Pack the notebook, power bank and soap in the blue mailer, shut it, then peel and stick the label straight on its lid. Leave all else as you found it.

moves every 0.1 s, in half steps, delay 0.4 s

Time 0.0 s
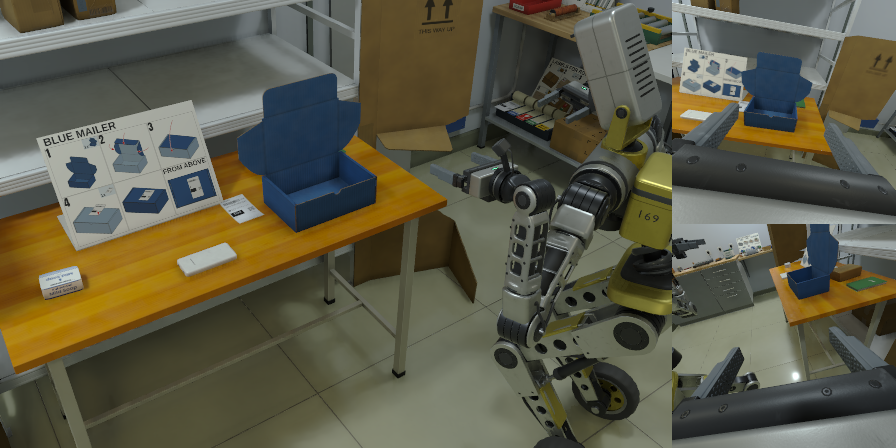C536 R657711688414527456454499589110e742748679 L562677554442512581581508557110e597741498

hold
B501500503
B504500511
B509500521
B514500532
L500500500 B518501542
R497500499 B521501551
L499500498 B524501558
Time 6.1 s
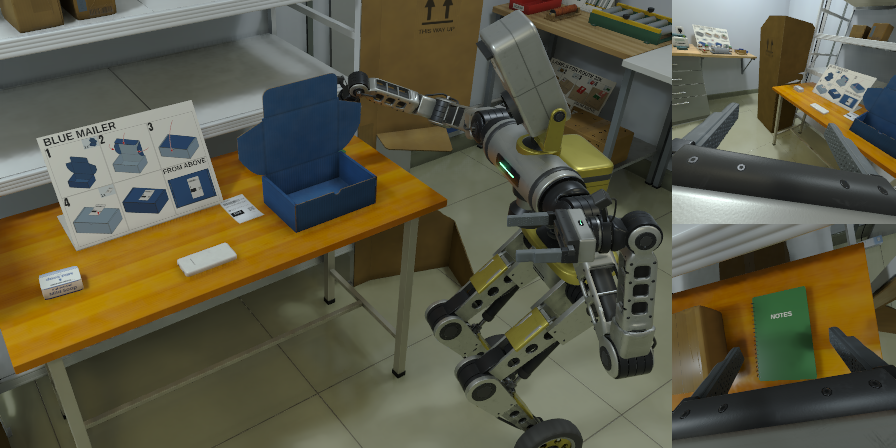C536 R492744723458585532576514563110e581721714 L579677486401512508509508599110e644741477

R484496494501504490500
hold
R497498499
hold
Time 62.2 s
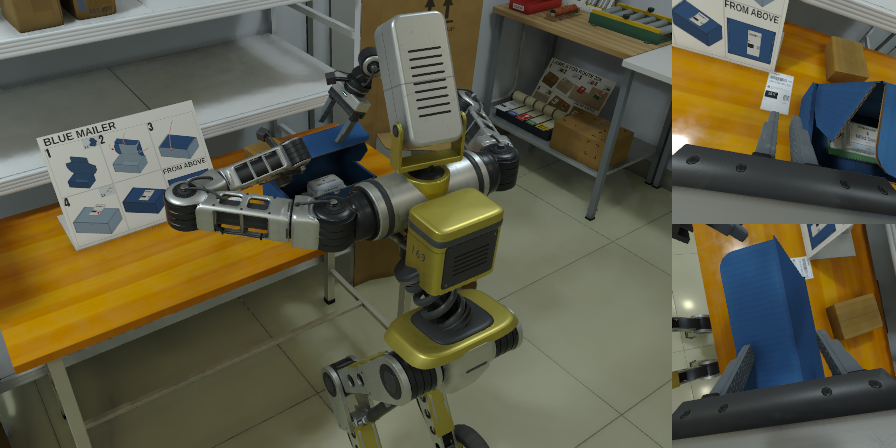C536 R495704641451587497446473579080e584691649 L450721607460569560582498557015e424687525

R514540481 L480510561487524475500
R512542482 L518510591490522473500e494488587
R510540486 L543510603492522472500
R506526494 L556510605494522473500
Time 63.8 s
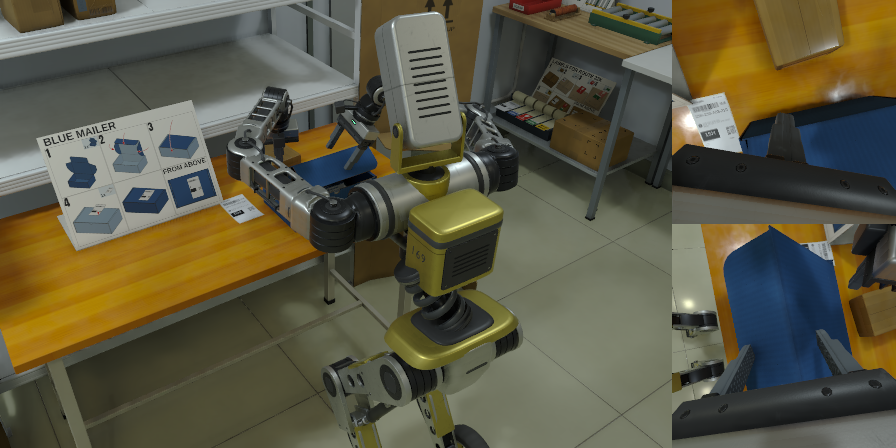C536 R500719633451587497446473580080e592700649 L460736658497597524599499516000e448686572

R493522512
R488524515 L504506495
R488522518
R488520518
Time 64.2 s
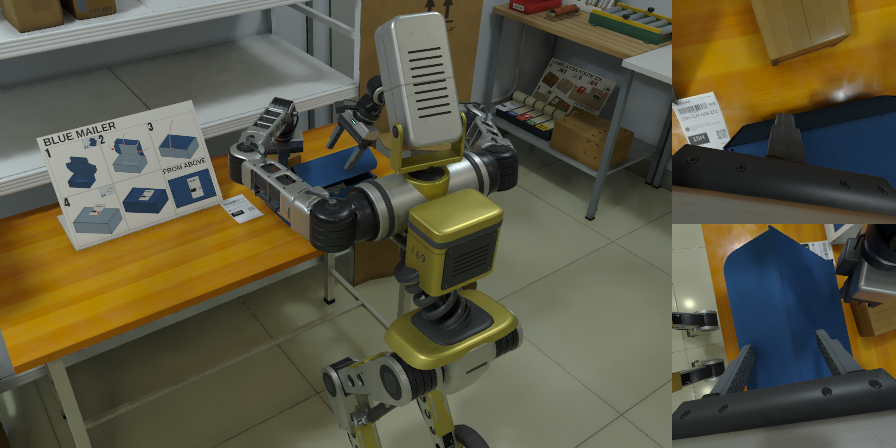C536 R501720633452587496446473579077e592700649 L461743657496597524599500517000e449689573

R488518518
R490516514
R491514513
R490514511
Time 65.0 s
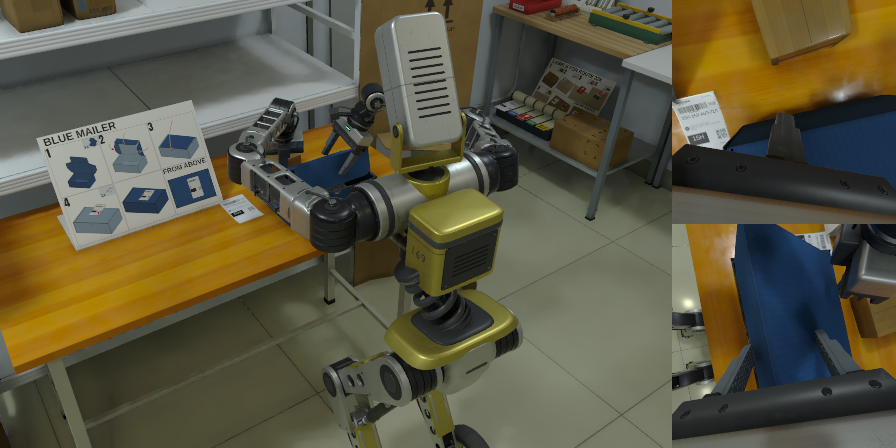C536 R497727638452588496445474580077e591704649 L461743657496597525599500517000e449689573

R498518504503500501506
R498516504
R498514501500500500509
R501508497492500495500
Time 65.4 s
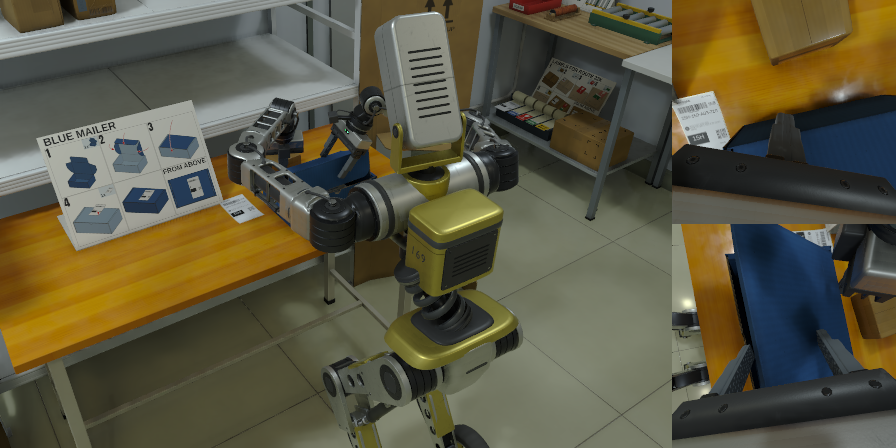C536 R496730639452587496445473579083e591705649 L461743657496597525599500517000e449689573

R503502493484500489505
R506500491476500485500
R509504487474500481500 L501504497
R507512488473500480500 L494490499
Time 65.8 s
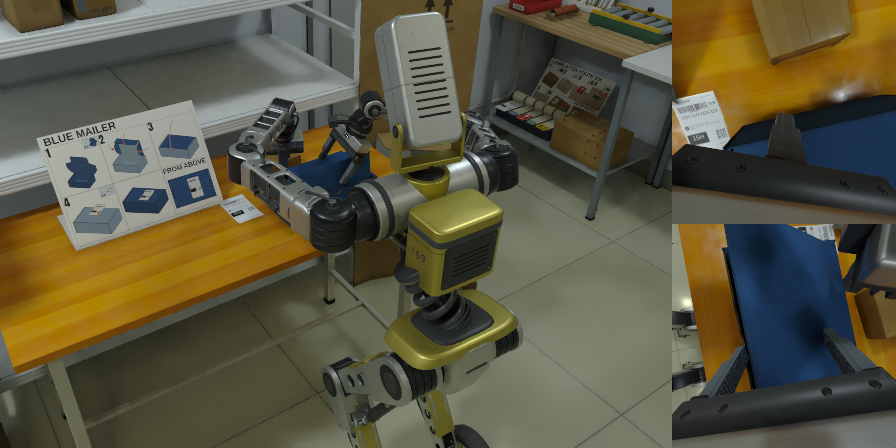C536 R496733639452588495445475580097e591707648 L461743657496597525599500517000e449689573

R507518488473500480500 L484472501
R503516493476500485500 L479460501
R502518496481500486500 L479460501
R502518496487500491503 L482462502
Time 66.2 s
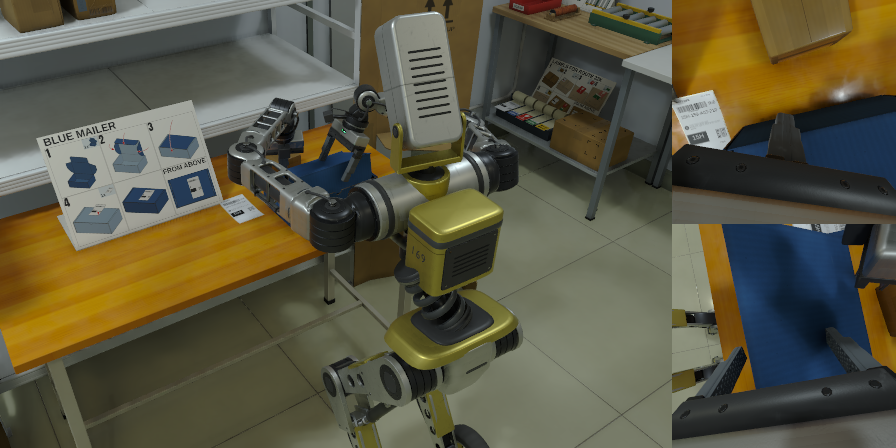C536 R498732637462591480443494582102e587706648 L461743657496597524599500516000e449689573

R501516497494500494500 L484466501
R500514500 L491480501
R500512500498500497500 L496494500
R500510500
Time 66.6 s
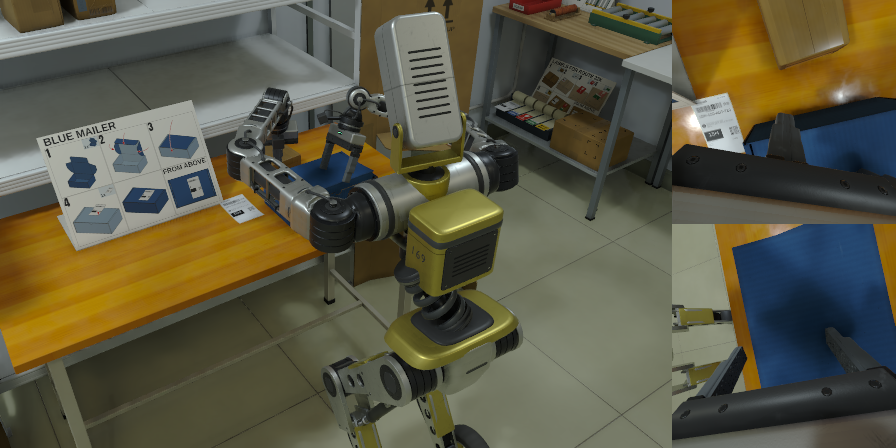C536 R498735636472590467444513582102e583706648 L457735657496597524599500517000e449686572

hold
hold
R500482500 L495502482500482493510
R500458500 L492502462499462484517
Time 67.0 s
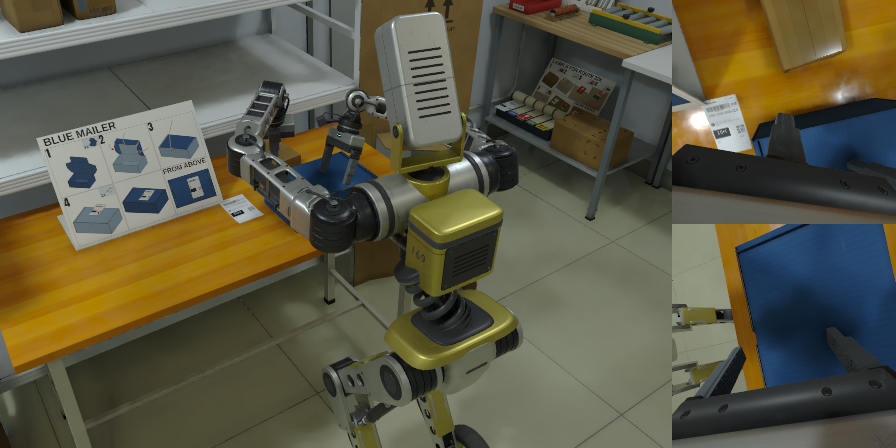C536 R498737636473590465444515582105e582707647 L455731657496597524599500516000e449684572

R499448498 L491500453501456480500
R500454500 L494500454501456480509e459498455
R500472500 L492500455500456481500e464498455
L491500453500456481508e465502453
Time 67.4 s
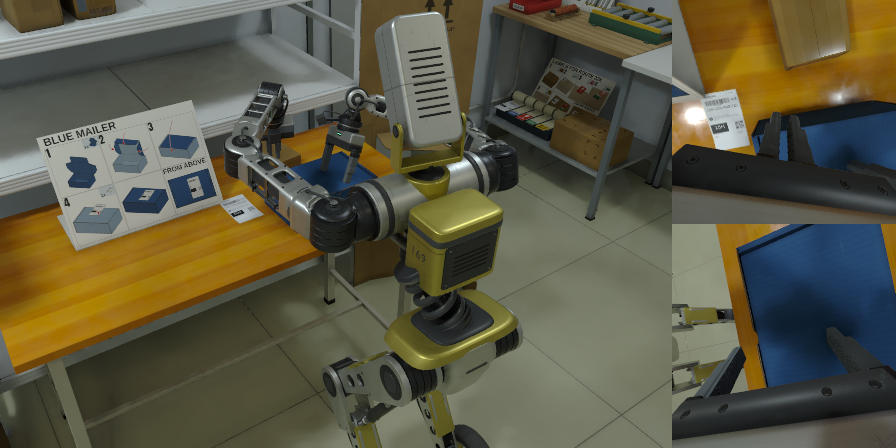C536 R498734636473590465444515582105e582707647 L455731654497597524597496526017e447684571

L491504456501454480500e467506452
L493504459501454480509
L497506462500456478500
L498510463500456478506
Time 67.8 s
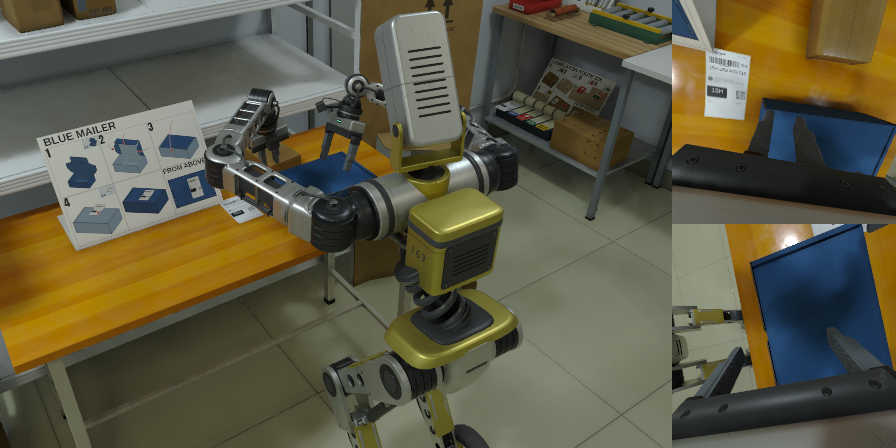C536 R498727636474590465444516582105e580702648 L453731644504597525581483556034e438684561

L497514466500456481500
L499514469500456481506
L502516473499456479500
L501520476500454478505
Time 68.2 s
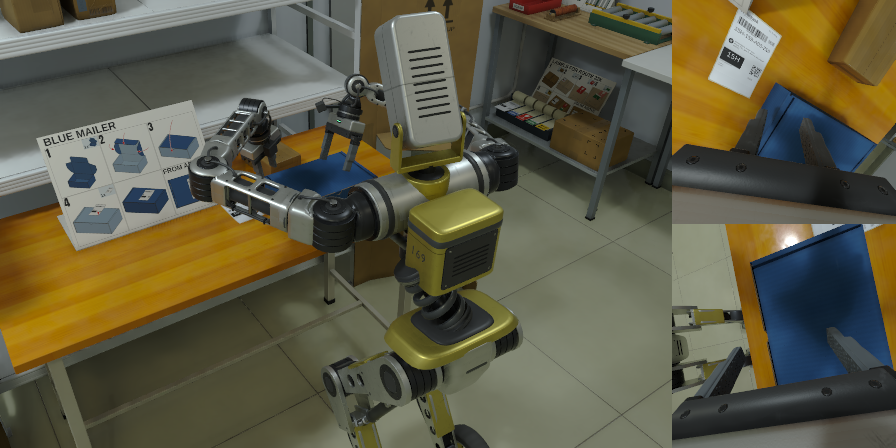C536 R498727636474590465444516582105e580702648 L452732635510595528553471580049e432686550

L502524477500454478500
L503524479500456481506
L506526480500456481500
L505526482499456479506
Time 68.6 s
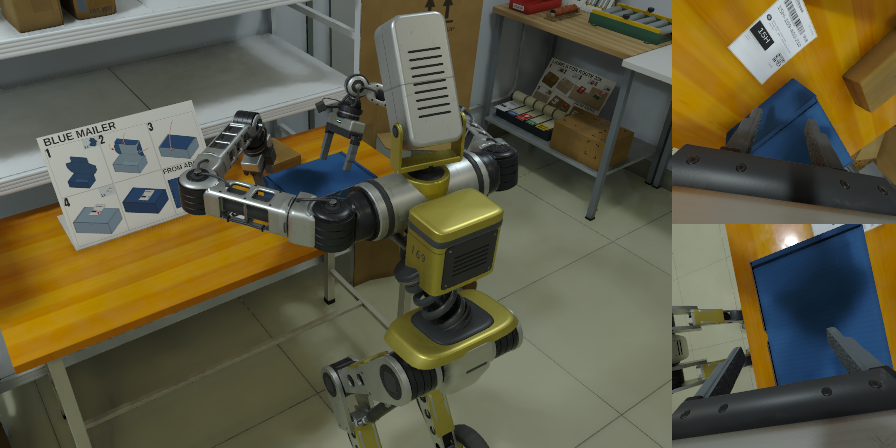C536 R498727636474590465444516582105e580702648 L452736628514594532518465592060e428688542

L505526482499456479500
L506528484500456481503e494506473
L509530487501464483500
L510530493500472486500
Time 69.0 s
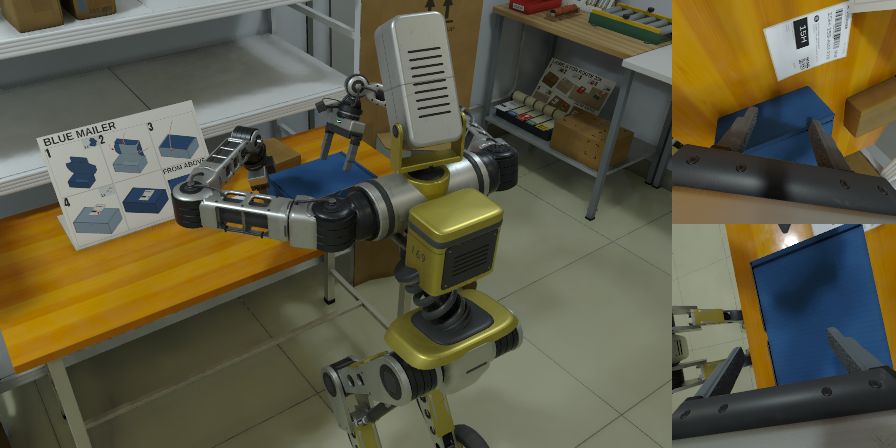C536 R498727636474590465444516582105e580702648 L453741624515591538481465592072e425692534

L516534502500484493500
L522534512
L525520517
L526506519
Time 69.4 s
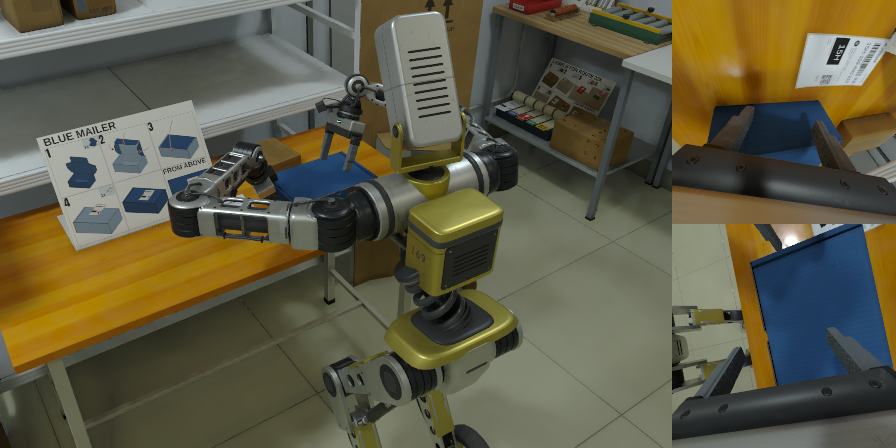C536 R498727636474590465444516582105e580702648 L455748621516589543450470581075e424694529

L528500518
L533500522
L533500522
L526498519500500500487
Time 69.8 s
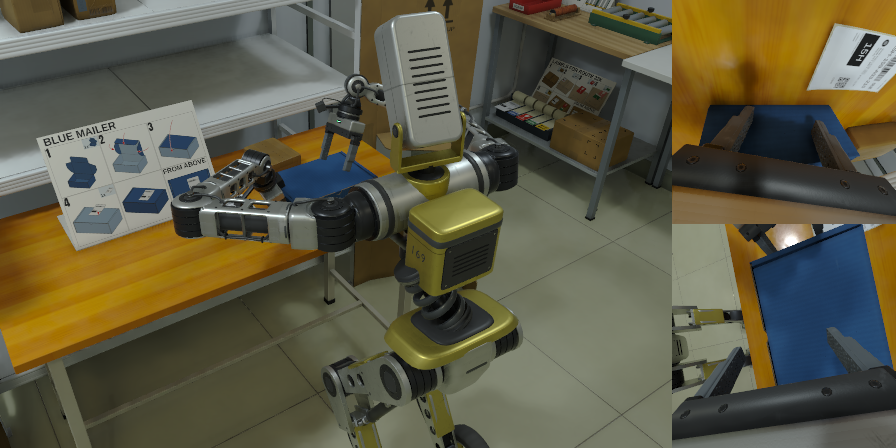C536 R498727636474590465444516582105e580702648 L459753623515589544446471579075e425697532

L509488506
L491480494501502497486
L481478486
L480482487500500500500
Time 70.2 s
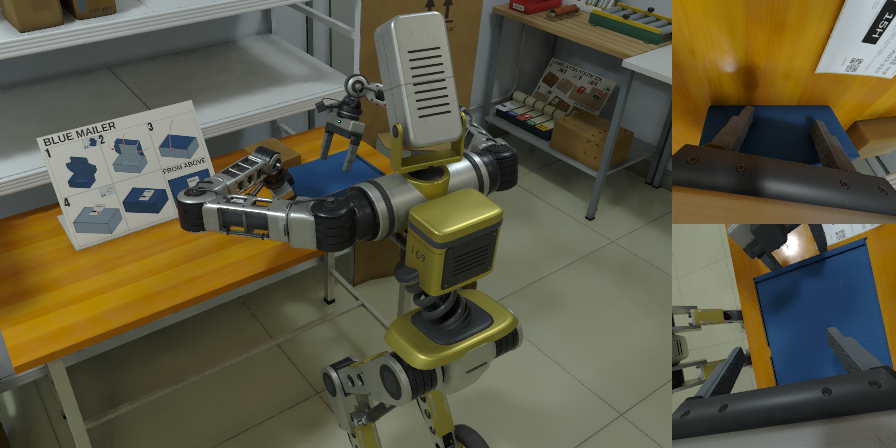C536 R498727636474590465444516582105e580702648 L465753627515589543446471579075e426697537

L488488493
hold
L500500500
hold
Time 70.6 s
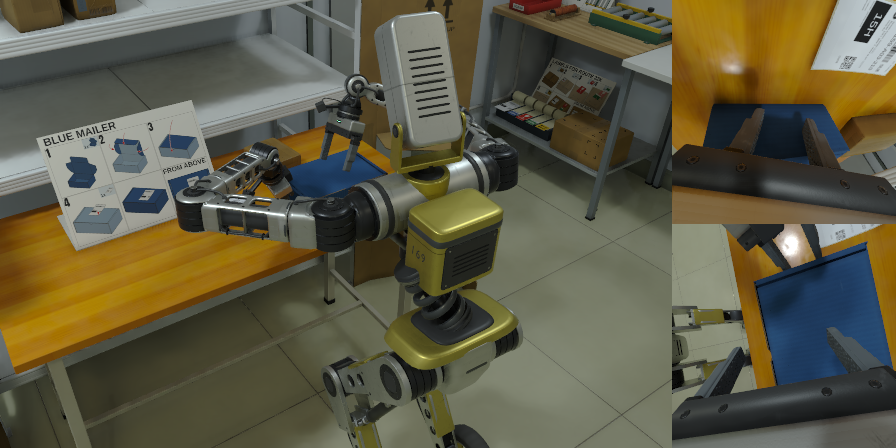C536 R498727636474590465444516582105e580702648 L463750626516589543446471579050e426696536

hold
hold
hold
R500502500
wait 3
B500500504
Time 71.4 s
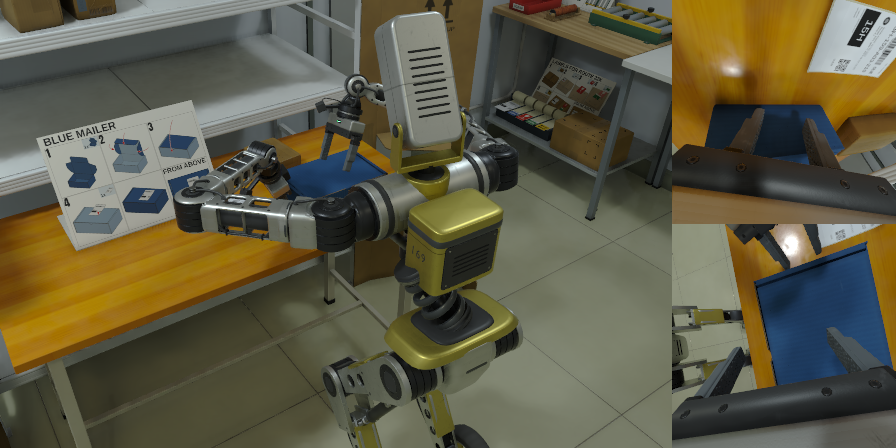C536 R498727636474590465444516582105e580702648 L462749625516589543446471579050e426696535

B500500514
B501500528
L499500498 B502500543
R499500498 B502500555
L499500498 B502500563
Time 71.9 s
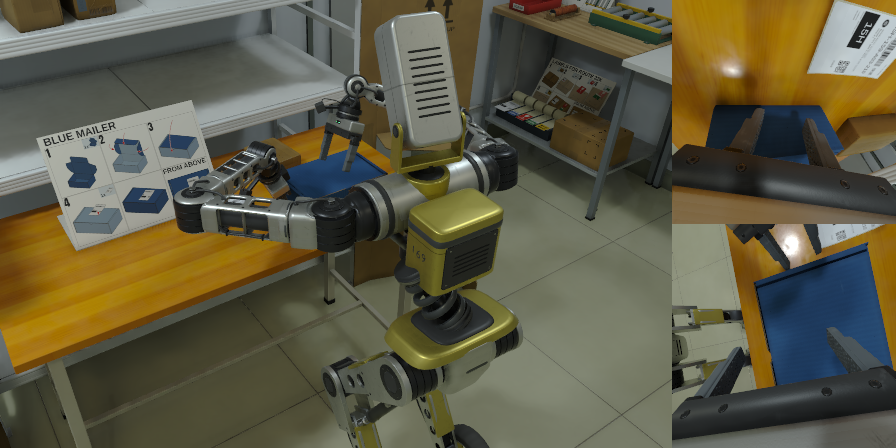C536 R497727636474590464444516581105e580702648 L461749624515589543445471579050e426696534

R499500498 L499500498 B502500568
B502500571
B502500569
B501500564
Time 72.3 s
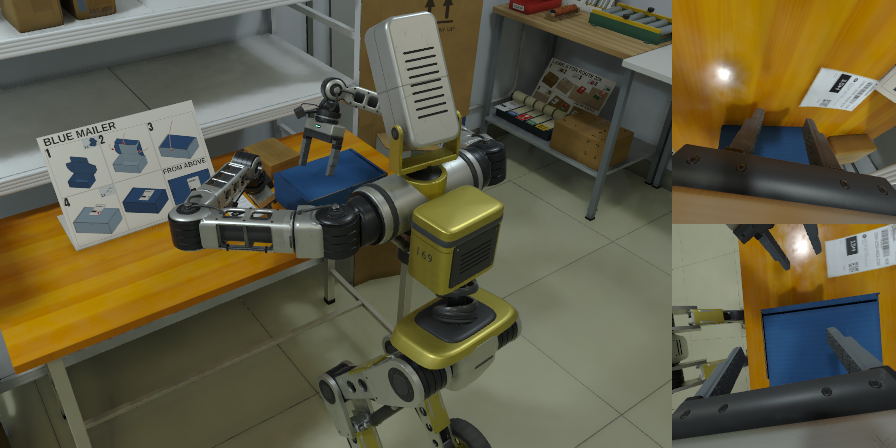C536 R483727627479590461433516572105e565702651 L449749611509589545435471570050e426696519

B501501555
B501500545
B501500532
B501500517
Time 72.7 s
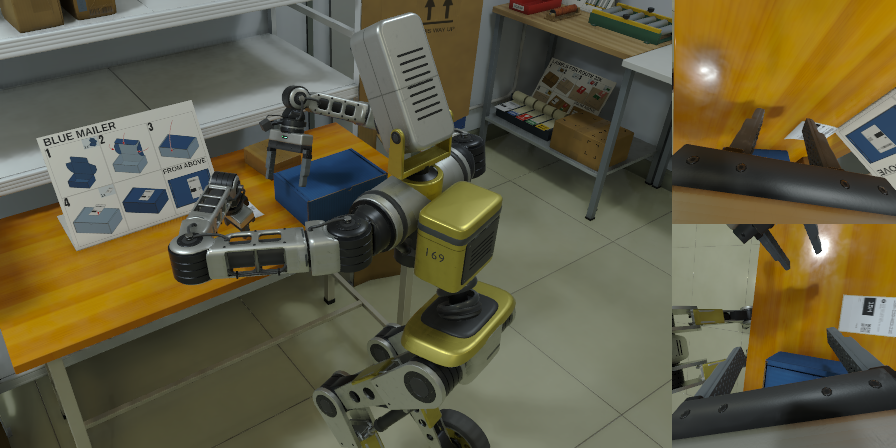C536 R465727611488590458419516556105e540702652 L435749588499589546421471554050e432696494

R502498503 L500500504
L500500504
hold
R499500498
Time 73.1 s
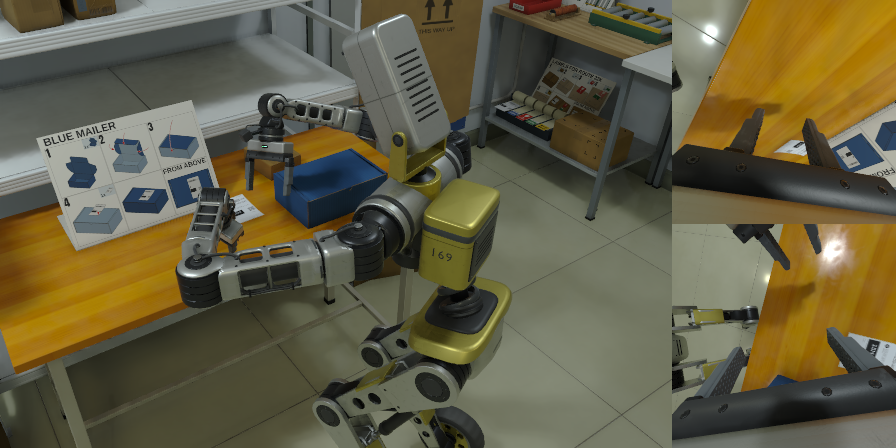C536 R456727600493590457412516546105e523702649 L429749573494589546415471544050e439696477

hold
hold
hold
R486510516501506502488 L502502522500506500496
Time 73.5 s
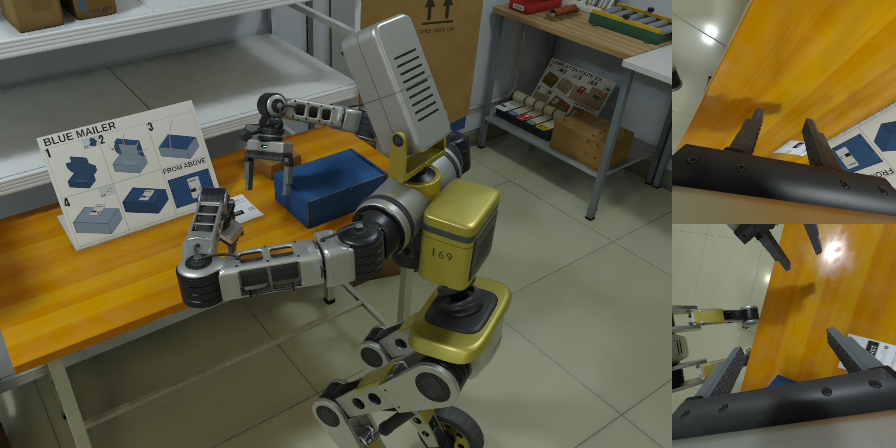C536 R456727600493590456412516546105e522702649 L429749574494589546415471544050e439696477

R471524536502512503467 L505502549500512500490
R456536554502518506500 L507504574500518500500
R447544565503524508478 L509504587500522500494
R441548571504526509500 L511504598500526500500
R438550573504526509478 L511504602501526502494
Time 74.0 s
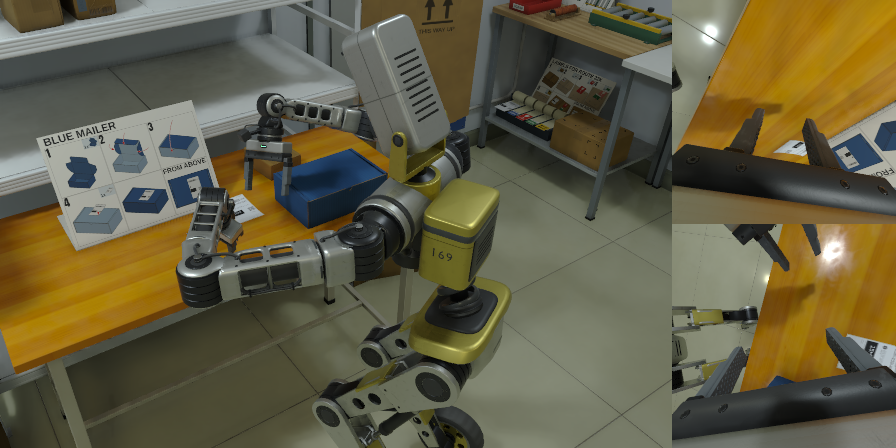C536 R454727602492590457413515547093e522702649 L429749576494589546416471546046e439696479

R437550576504526509500 L511504602501526502500
R439550575504526509482 L510504601500526500494
R441548571504526509500 L510504596500524500500
R447542565504524509492 L509504584501522502500
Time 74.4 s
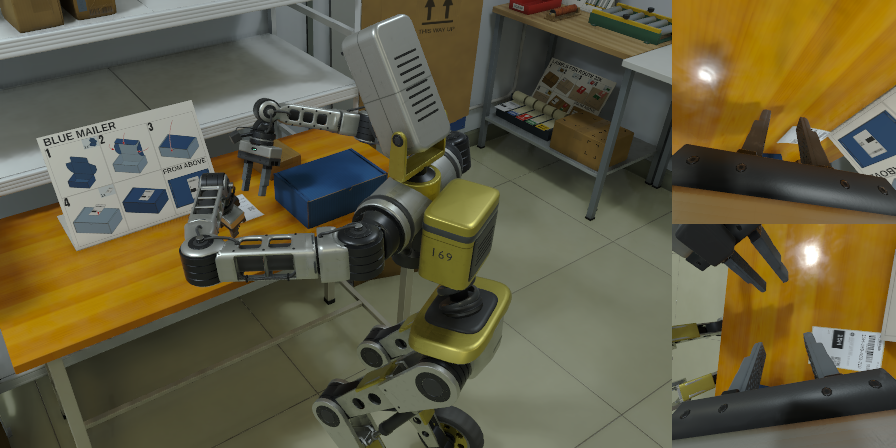C536 R443737615481590461421510561050e523705649 L431750594502589546424471559034e437698497

R459530550503518508500 L506504565501518502500
R471520533503512505500 L504502543501512502500
R485510517 L500500522
L500500507500500500497
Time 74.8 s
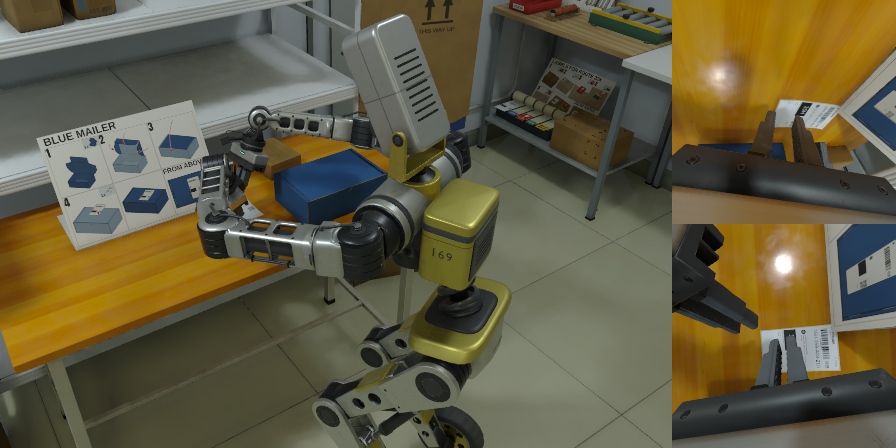C536 R430748631468589468434503575009e519707646 L433751616511589544437472573022e442700522

R500498500500502500500
hold
R500500500
hold
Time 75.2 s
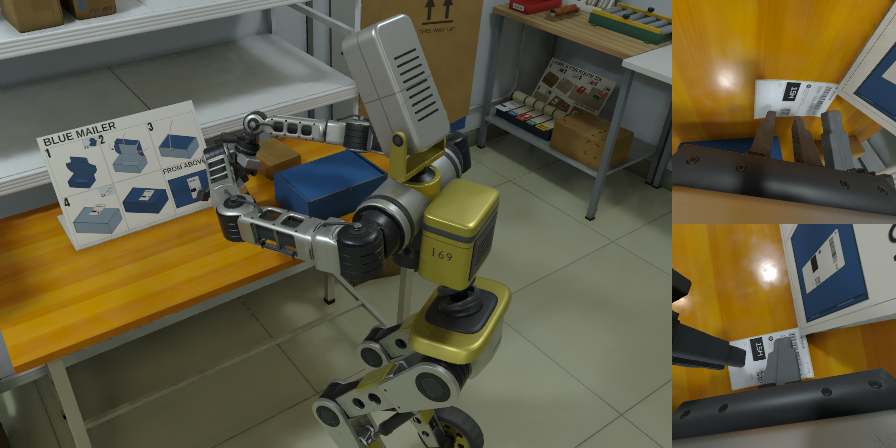C536 R423753639462588473442500581000e515707642 L434751627515589543445471578022e449700534

hold
R499524498
R499546498 L500504500
R500546500 L495522503
R500530500 L493538507502500499500
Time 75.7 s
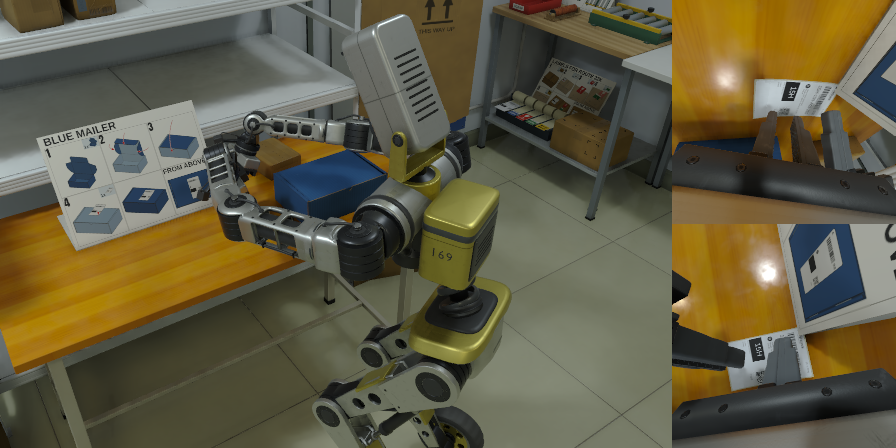C536 R423753640462588473442500582000e515707642 L434751627515589543445471578019e449700535

R500516500 L494538506
L497530502501500502500
L502520496
L509512487
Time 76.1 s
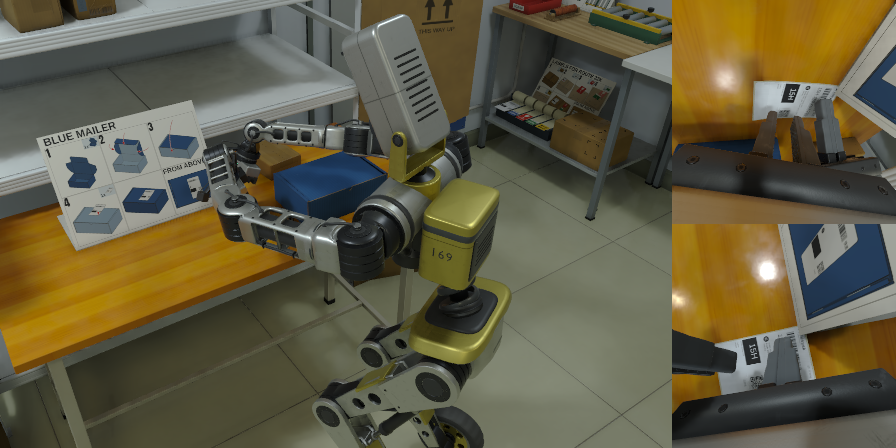C536 R423760639462588473442500582000e515710641 L434753627515589543445471578019e449701535

L515506479
L518504472
L521504470
L519504471
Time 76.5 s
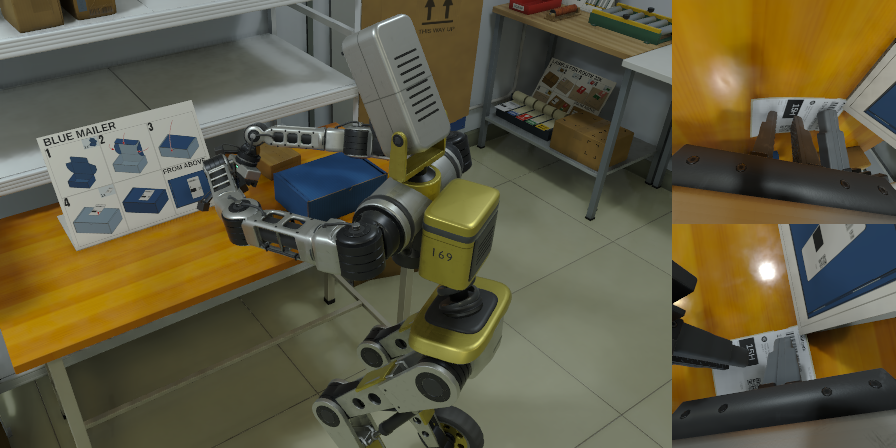C536 R423761639461588473442500582000e515711640 L433760628515589544445470578019e451705536

L509504487
L498502504
L493502512
L490500514
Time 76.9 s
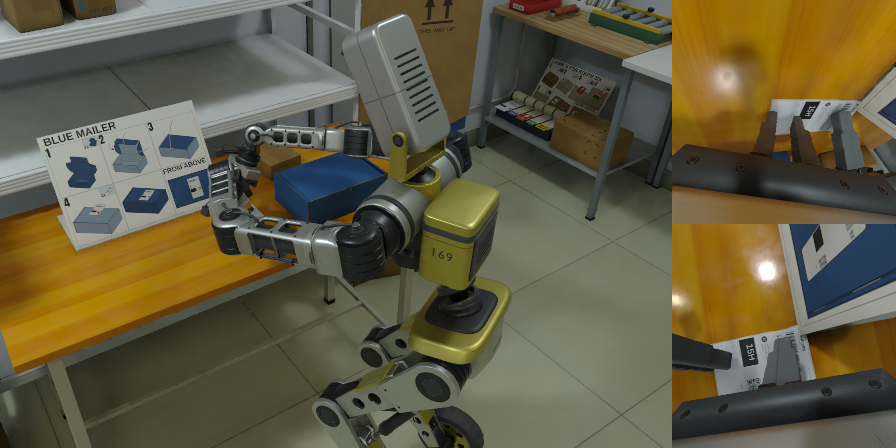C536 R423761639461588473442500582000e515711640 L437760622514588545445470578019e446705528

L490494514
L491488515
L491482515
L490484514
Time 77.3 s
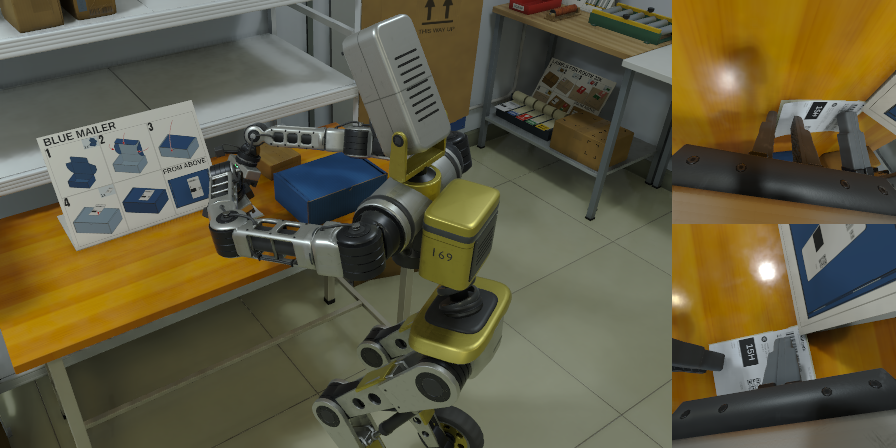C536 R423761639461588473442500582000e515711640 L438760621515589544445471578020e446705527

L494490509
hold
hold
hold
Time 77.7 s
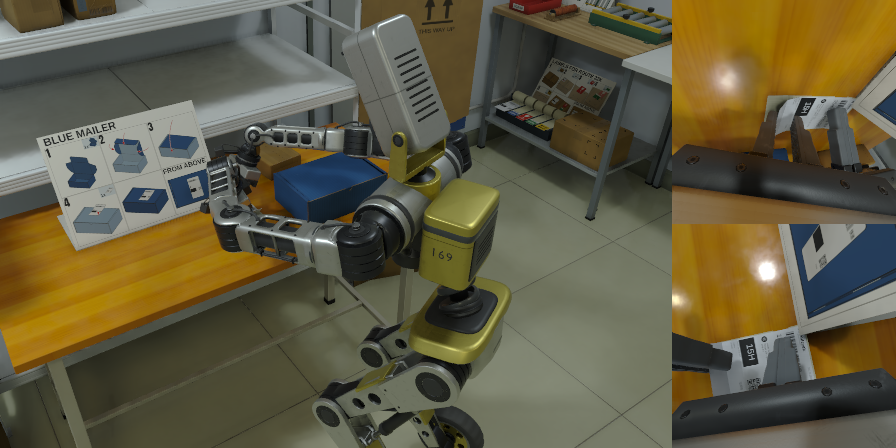C536 R423761639461588473442500582000e515711640 L436758624515589544445470578019e447704531

hold
L500500500500500500481
hold
hold
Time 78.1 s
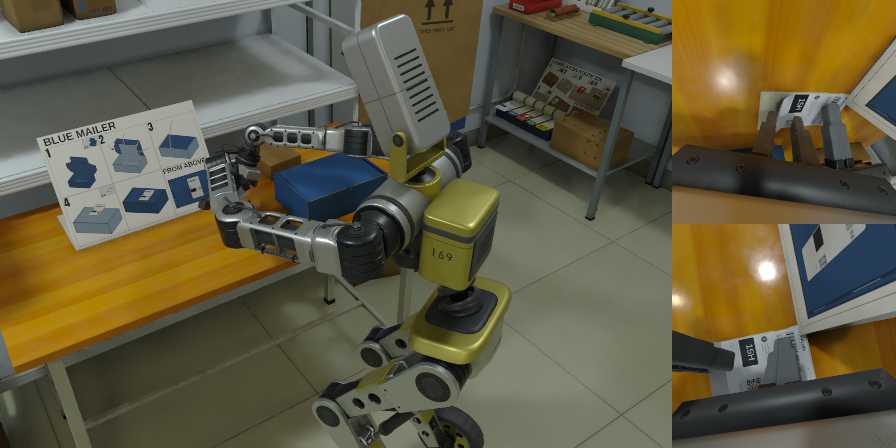C536 R423761639461588473442500582000e515711640 L435757625515589544445470578019e448704532

hold
hold
hold
R507492493498502501500
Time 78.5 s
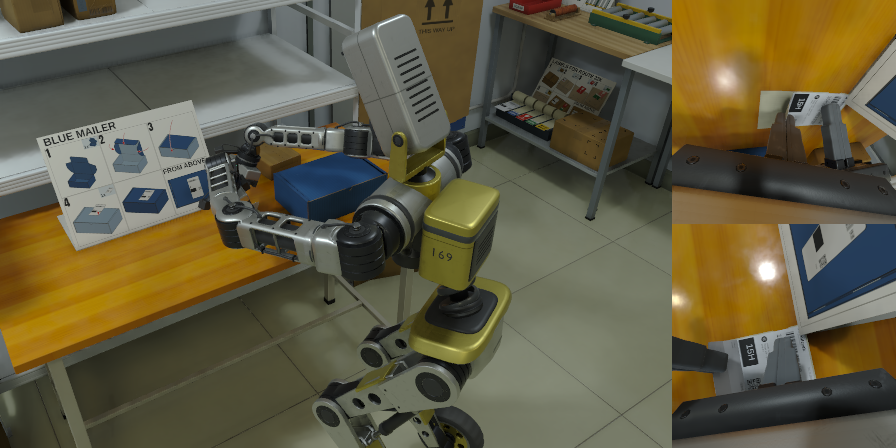C536 R423761639461588473442500582000e515711640 L435757625515589544445470578000e448704532

R519470481498506504500
R530448469496508505500 L501500494
R538440459496510505500 L503500486
R543452449496510505500 L499502479
R548476438 L489500476
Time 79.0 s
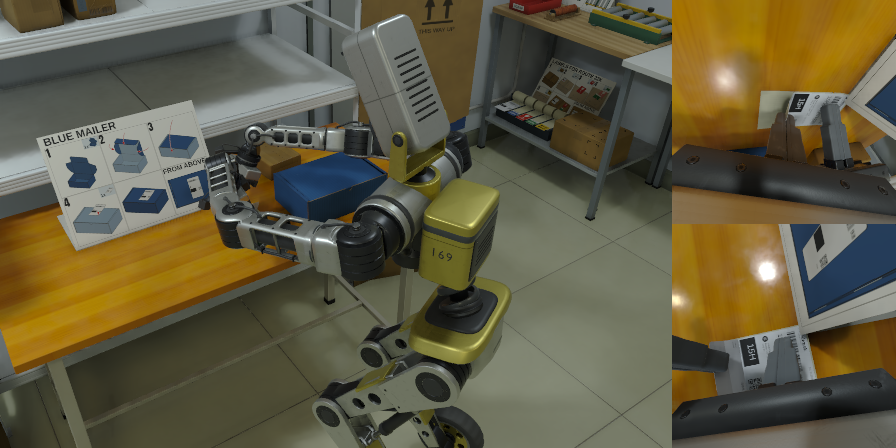C536 R423761639461588473443500582000e516711642 L435757625515589544445470578000e448704532

R545502437 L481500479
R535522447 L476500482
R522538467 L480500487
R509550487 L491500494
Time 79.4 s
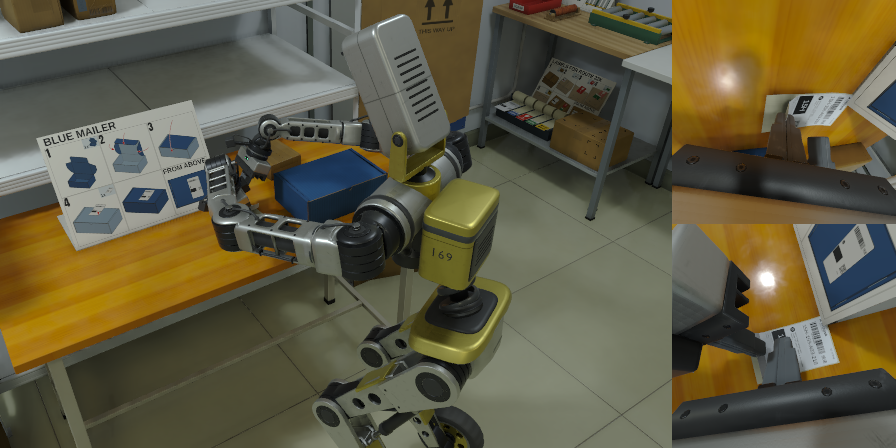C536 R432750630455586474449500586000e527711651 L435757623515588544445470578000e446704529

R500550500
R498538501
R500522500 L500492500
R500508500 L498478501503500501500
